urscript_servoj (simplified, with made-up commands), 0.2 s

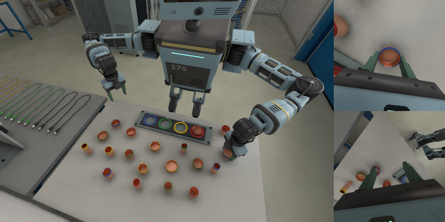R joints 108 75 -80 130 93 -95 -6, 366 -333 148, -1 0 -100, -87 50 1, 72. L joints 107 58 -100 107 83 -76 -11, 468 310 27, 1 -1 -100, 87 49 0, 57. Torso joints 446. Base. Camera 876 118 727, -63 -20 -75, -30 95 0
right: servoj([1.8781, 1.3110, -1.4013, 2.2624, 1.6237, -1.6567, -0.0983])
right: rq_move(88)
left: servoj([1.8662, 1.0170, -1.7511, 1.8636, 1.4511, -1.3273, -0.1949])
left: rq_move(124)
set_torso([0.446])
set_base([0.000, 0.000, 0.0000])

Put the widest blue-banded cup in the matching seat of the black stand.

right: servoj([1.8775, 1.3124, -1.4017, 2.2616, 1.6233, -1.6558, -0.1004])
left: servoj([1.8944, 0.9928, -1.7261, 1.9017, 1.4714, -1.3739, -0.1389])
left: rq_move(146)
